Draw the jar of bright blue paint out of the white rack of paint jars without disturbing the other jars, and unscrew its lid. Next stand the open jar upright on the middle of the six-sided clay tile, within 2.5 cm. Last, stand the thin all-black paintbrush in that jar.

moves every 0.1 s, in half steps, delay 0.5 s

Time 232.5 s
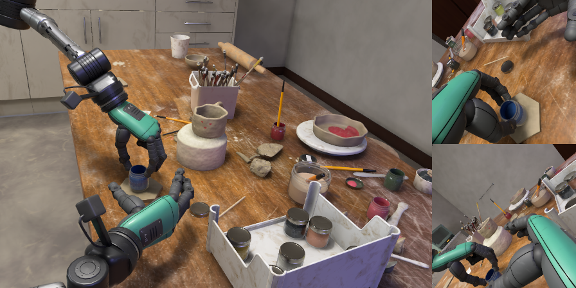C529 R480598387470506595595492531096t515488623i521606624m504607625r488607621l472602604e396591298 L470612417500600500402500522029t515477624i524432625m506433625r490457555l478458550e386548482

Lt502486497i499506499m500505499
hold
hold
L500500500
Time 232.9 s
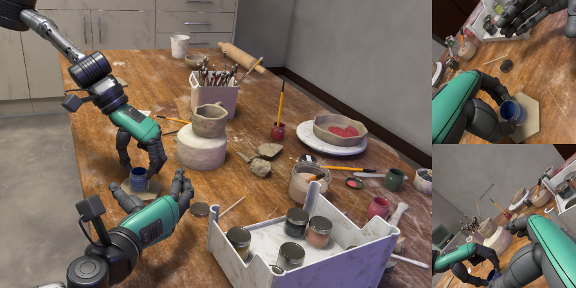C529 R480598387470506595595492531096t515488623i521606624m504607625r488607621l472602604e396591298 L471612418500600500402500522029t515477624i524432625m506433625r490457555l478458550e386548481

hold
Lt501493499i500504499m500503499
Lt500499500i500500501m500500501
Lt500501500i500499500m500499500
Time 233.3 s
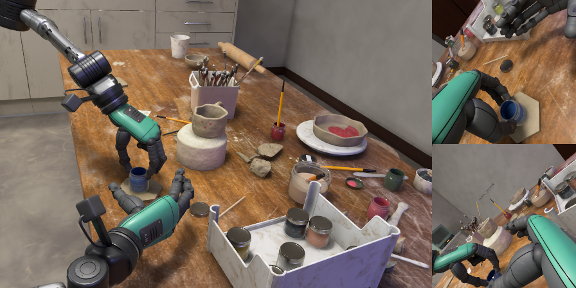C529 R480598387470506595595492531096t515488623i521606624m504607625r488607621l472602603e396591298 L470612417500600500402500522029t515477624i524431625m506433625r490457555l478458550e386548482

Lt500501500i500498500m500498500
Lt500502499i500498499m500498499
Lt500502500i500497500m500497500
Lt500508500i500492500m500490500r500502504l500501503
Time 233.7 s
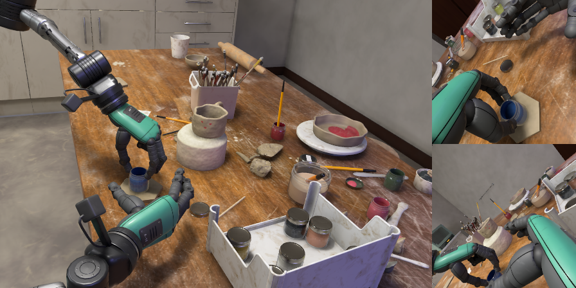C529 R480598387470506595595492531096t515488623i521606624m504607625r488607621l472602603e396591298 L471612418500600500402500522030t515477624i524431625m507433625r490457555l478458550e386548482

Li500491500m500489500r500501503
Lt500505500r500502506l501502506
Lm500497500l501501503
Ll501502503
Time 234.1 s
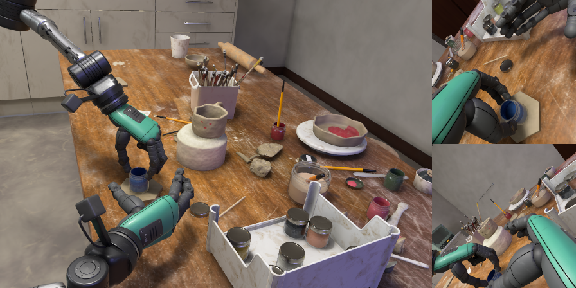C529 R480598387470506595595492531096t515488623i521606624m504607625r488607621l472602603e396591298 L471612418500600500402500522035t515479624i524429625m507431625r490457555l478458550e386548481

Lr500500502l501501503
L500490498t500505500i500496500m500496500r500500502
L500476500t500509500i500491500m500491500r500500502
L500464500r500500502l500500501
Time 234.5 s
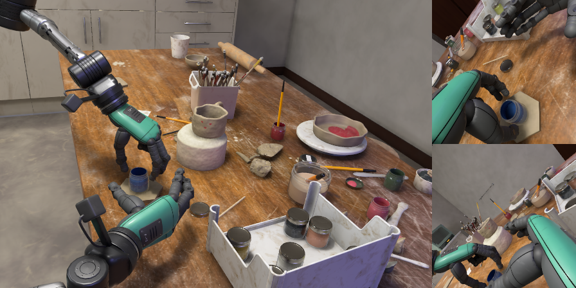C529 R480598387470506595595492531096t515488623i521606624m504607625r488607621l472603603e396591298 L471612418500600500402500522052t515486624i524420625m507420625r490459561l478460555e386548481

L500462500r500500502
L498470500
hold
hold
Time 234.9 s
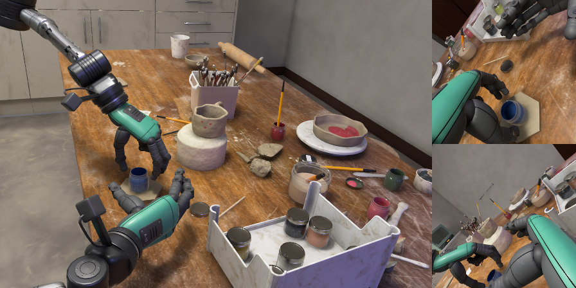C529 R480598387470506595595492531096t515488623i521606624m504607625r488607621l472603603e396591298 L471609417500600500402500522065t515493624i524413626m507413626r490460564l479461559e386547482

hold
hold
Lt500503500i498496500m499510497
Lt500509500i495490500m498527486
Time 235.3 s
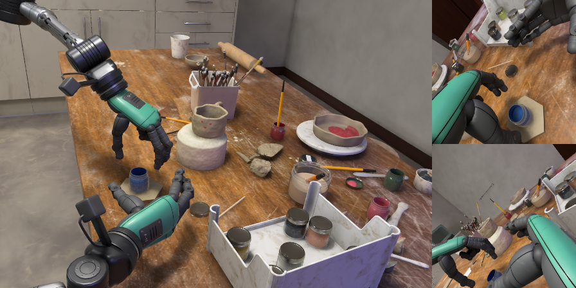C529 R480598387470506595595492531096t515488623i521606624m504607625r488607621l472603603e396591298 L470604417500600500402500522070t515496624i524411625m507411626r490460566l479461559e386545483

Lt500513500i493486499m499541465
Lt500513499i493489498m500531459
Lm501516470
L500498500
Lm501502493
hold
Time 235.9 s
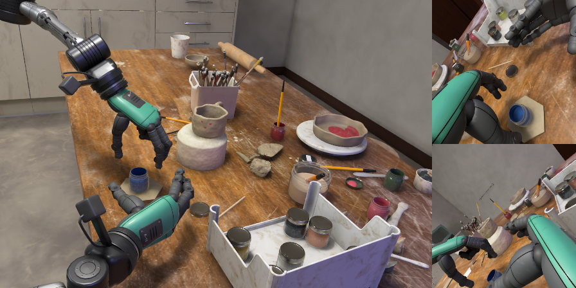C529 R480598387470506595595492531096t515488623i521606624m504607625r488607621l472603603e396591298 L470604417500600500402500522070t515502624i520403626m505432616r490460566l479461559e386545483

Lm500500497
hold
hold
hold
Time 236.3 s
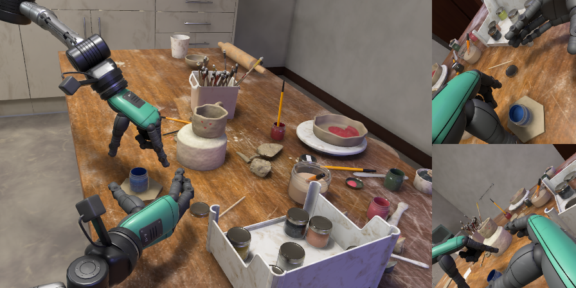C529 R480598387470506595595492531096t515488623i521606624m504607625r488607621l472603603e396591298 L471604417500600500402500522071t515512623i515396624m506457578r490460566l479461559e386545483

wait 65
L500474502t500491501i500504501
L501450508500502500500t500485501i500510501
L505446534500510500500t500486499i500512500
L509460565500520502500t500488493
L515478593500528502500t500488486i500509490
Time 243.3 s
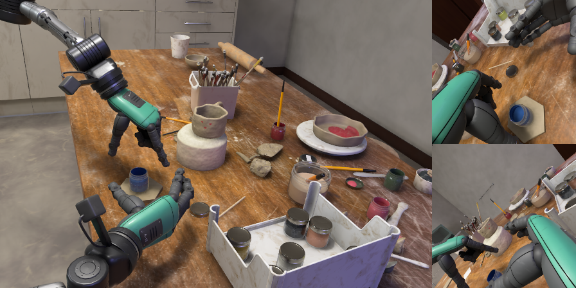C529 R480598387470506595595492531096t515488623i521606624m504607625r488607621l472603603e396591298 L471604417500600500402500522071t515512623i515396624m506457575r490460566l479461559e386545483

L518490608500532500500t501490485i501512482e468486528
L518496612500534498500t501490489i501510484e472492522
L516498611502534498500t501488495i501509492
L512502609502536498500t501490498i501510498
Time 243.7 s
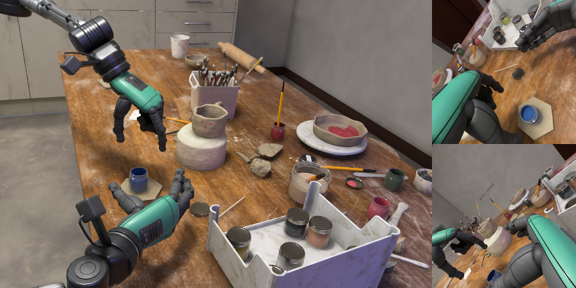C529 R480598387470506595595492531096t515488623i521606624m504607625r488607621l472603603e396591298 L472595424500600500404500529046t515495622i515410625m506457575r490460566l479461559e383541486

L510502609504538496500t501490500i501512500
L508502607506538494500i501511500
L504504603509536493500i501505500
L501506594509534493500t500496500i500503500
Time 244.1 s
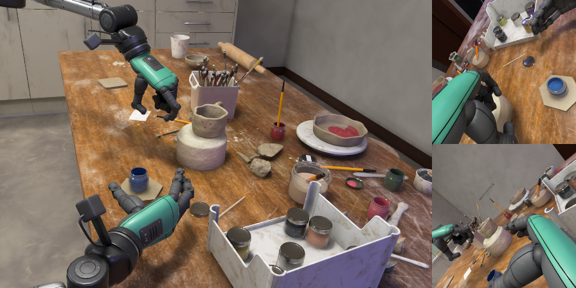C529 R480598387470506595595492531096t515488623i521606624m504607625r488607621l472603603e396591298 L476594450500600500415500553022t516478607i516426608m506457575r490460566l479461559e378539491

L500508586509532493500t500504499i501503499m500500499
L499506568509526493500t500503499i500502500m500499500
L498504552506520494500t500499500i499500500
L500500530504512498500t500498499i500502499m500499500r500500499
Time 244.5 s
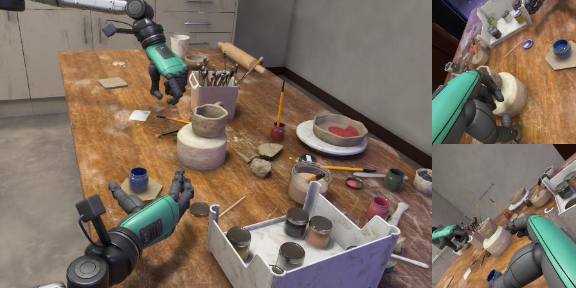C529 R480598387470506595595492531096t515488623i521606624m504607625r488607621l472603603e396591298 L478594470504600503430501571008t517470607i518437608m506457574r490460566l479461559e378542490

Lt500499500i500501500r500501500
L500498500502500500500t501500500i500501500r500501500
Lt501497499i501503499m500500499r500500499l500499499
Lt500499500i500501500m500500501r500499500l500499500
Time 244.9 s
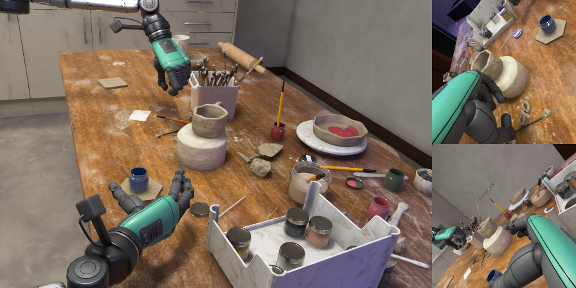C529 R480598387470506595595492531096t515488623i521606624m504607625r488607621l472603603e396591298 L478596486510599506446501584008t517470606i518438608m506456574r490460566l479461559e382542487

Lt500499500i500499500l500500501
Lr500500501
hold
hold
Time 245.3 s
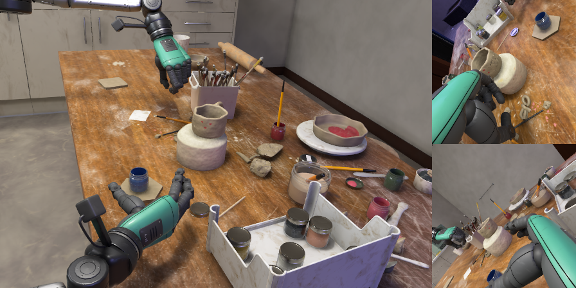C529 R480598387470506595595492531096t515488623i521606624m504607625r488607621l472603603e396591298 L478595486510599507447500585005t518468606i519440607m506456573r490460565l479461559e383542486

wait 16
L500500500
hold
hold
hold
L498518498
L494540496500500498500e492512503
L492556495502500496500
L492560495
L492562493502500498500
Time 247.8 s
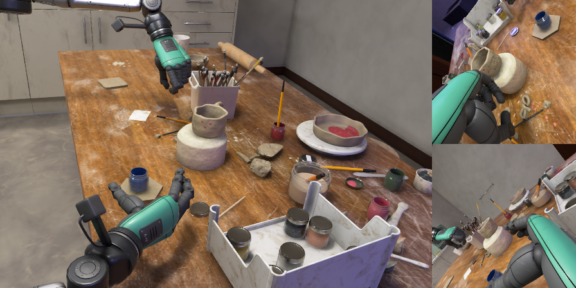C529 R480598387470506595595492531096t515488623i521606624m504607625r488607621l472603603e396591298 L478596486510599507447500585006t518468606i518439607m506456575r490460566l478461560e383542486

L494554494
L494544496500502496500
L496534498
L498518500
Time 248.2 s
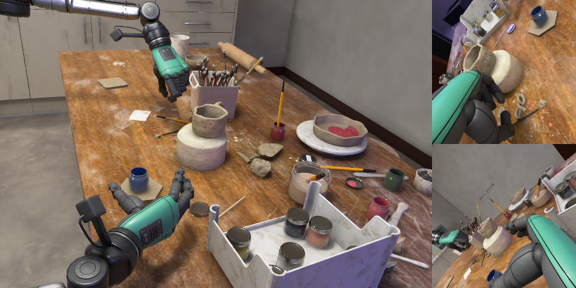C529 R480598387470506595595492531096t515488623i521606624m504607625r488607621l472603603e396591298 L477604485511599508447500585006t518468606i518439607m506456575r490460566l478461560e381546487

hold
hold
hold
hold
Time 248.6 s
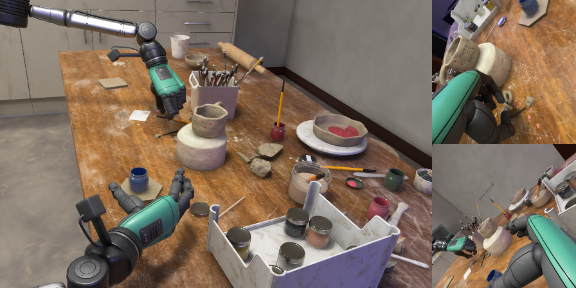C529 R480598387470506595595492531096t515488623i521606624m504607625r488607621l472603603e396591298 L476615484513599508447500585006t518468606i518439607m506456575r490460566l478461560e381551485

hold
L498498500
hold
hold
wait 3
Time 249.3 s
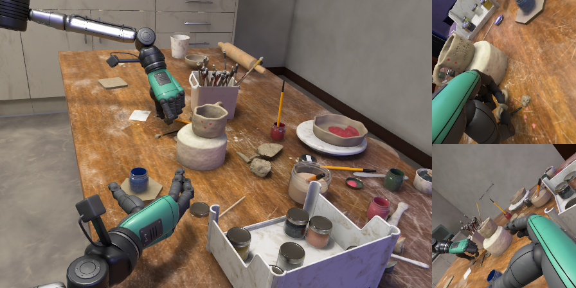C529 R480598387470506595595492531096t515488623i521606624m504607625r488607621l472603603e396591298 L476617484513599508447500585006t518468606i518439607m506456575r490460566l478461560e380551485

hold
L502502500
L506516502502500500500
L510530505
L508534503
L504530502
L502526502
L500522500
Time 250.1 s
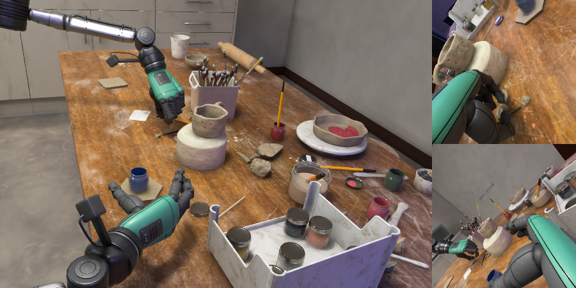C529 R480598387470506595595492531096t515488623i521606624m504607625r488607621l472603603e396591298 L476618484513599508447500585006t518468606i518439607m506456575r490460566l478461560e381551484

L500514500
hold
hold
hold
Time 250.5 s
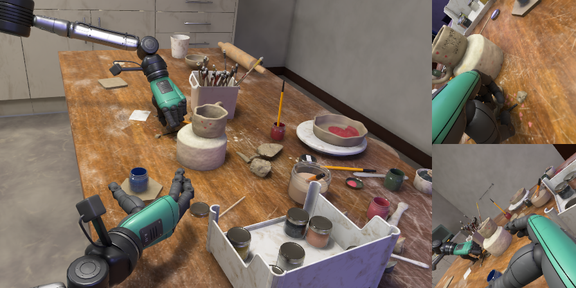C529 R480598387470506595595492531096t515488623i521606624m504607625r488607621l472603603e396591298 L477624485513599509447500585006t518468606i518439607m506456575r490460566l478461560e385554480

hold
L500502500
L500504500
L500506500
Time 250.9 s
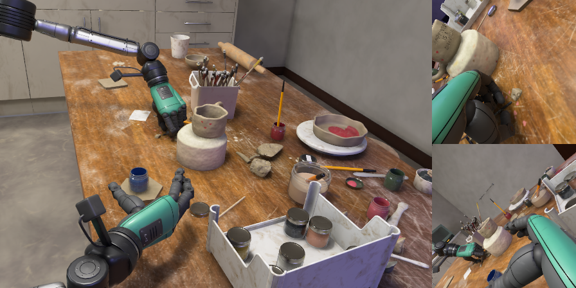C529 R480598387470506595595492531096t515488623i521606624m504607625r488607621l472603603e396591298 L478627485513599509447500585006t518468606i518439607m506456575r490460566l478461560e386554478

L500508500
L500508500
L498498500
Li499499502
hold
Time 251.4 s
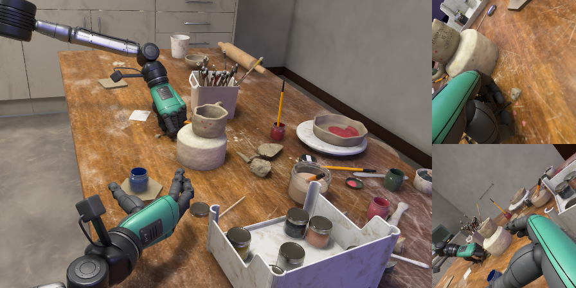C529 R480598387470506595595492531096t515488623i521606624m504607625r488607621l472603603e396591298 L478627485513599509447500585006t518468606i518439607m506456575r490460566l478461560e387555478

L500500500
Li500499500
hold
Lt500498500i500503500
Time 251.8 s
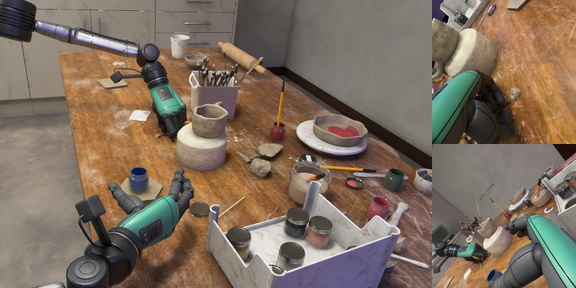C529 R480598387470506595595492531096t515488623i521606624m504607625r488607621l472603603e396591298 L477627485513599509447500585006t518468606i518439608m506456575r490460566l478461560e386555478

Lt500495500i501505500
hold
Li501505500
Li500505500
Lt500499500
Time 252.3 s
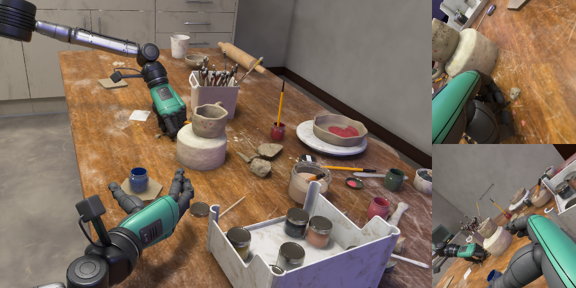C529 R480598387470506595595492531096t515488623i521606624m504607625r488607621l472603603e396591298 L478627485513599509447500585005t518468606i518439607m506456575r490460566l478461560e387555478

Lt500498500i500504500
Lt500497500
L500502500t500501500i500500501
Lt500498499i500502499m500500499r500500499l500500499
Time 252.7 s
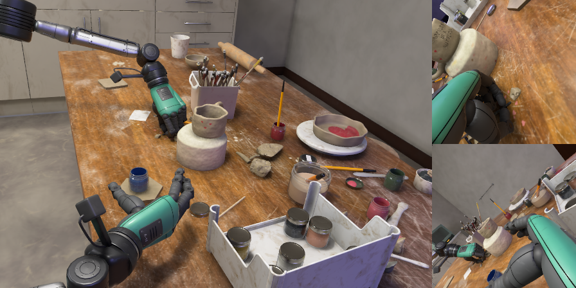C529 R480598387470506595595492531096t515488623i521606624m504607625r488607621l472603603e396591298 L478627485513599509447500585000t518463606i519445608m506456575r490460566l478461560e387555478

Lt500497498i501503498m500500497r500500497l501500497
hold
Li501504498m500500497r500500497l501499497
Lt500496498m500500497r500500497l501500497
